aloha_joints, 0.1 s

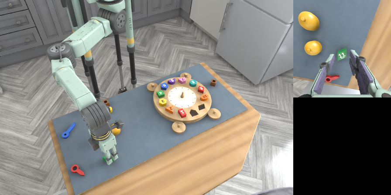R joints 61 91 -85 70 -91 95 -95, 792 -274 68, 0 1 -100, 97 25 0, 43. Torso joints 573. Base. Camera 1205 -324 838, -58 31 -75, 47 88 0
[1.062, 1.587, -1.475, 1.220, -1.582, 1.663, -1.662, 0.36, 0.573, 0.000, 0.000, 0.000]

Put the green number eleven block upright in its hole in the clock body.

[1.065, 1.565, -1.491, 1.227, -1.597, 1.641, -1.660, 0.36, 0.573, 0.000, 0.000, 0.000]
